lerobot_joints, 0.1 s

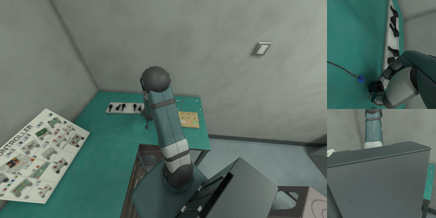R joints 17 33 130 -28 -42, 534 -152 29, 13 -46 -88, 96 27 0, 13, tips 15 27 124, 15 68 126, 6 44 66. Torso joints 618. Base. Head -40 47. Camera 3 122 750, 53 -44 -73, -64 -77 0
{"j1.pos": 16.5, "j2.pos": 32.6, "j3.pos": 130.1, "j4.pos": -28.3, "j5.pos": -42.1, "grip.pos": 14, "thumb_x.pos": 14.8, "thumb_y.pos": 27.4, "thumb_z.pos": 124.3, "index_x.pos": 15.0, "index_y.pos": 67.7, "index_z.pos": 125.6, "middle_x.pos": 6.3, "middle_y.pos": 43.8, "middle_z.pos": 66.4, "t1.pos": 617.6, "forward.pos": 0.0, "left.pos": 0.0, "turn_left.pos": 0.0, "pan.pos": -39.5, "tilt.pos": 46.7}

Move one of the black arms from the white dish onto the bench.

{"j1.pos": 16.6, "j2.pos": 34.2, "j3.pos": 129.7, "j4.pos": -29.4, "j5.pos": -42.2, "grip.pos": 0, "thumb_x.pos": 15.1, "thumb_y.pos": 33.6, "thumb_z.pos": 122.9, "index_x.pos": 15.3, "index_y.pos": 61.3, "index_z.pos": 123.9, "middle_x.pos": 6.2, "middle_y.pos": 43.8, "middle_z.pos": 66.8, "t1.pos": 617.7, "forward.pos": 0.0, "left.pos": 0.0, "turn_left.pos": 0.0, "pan.pos": -39.5, "tilt.pos": 46.7}
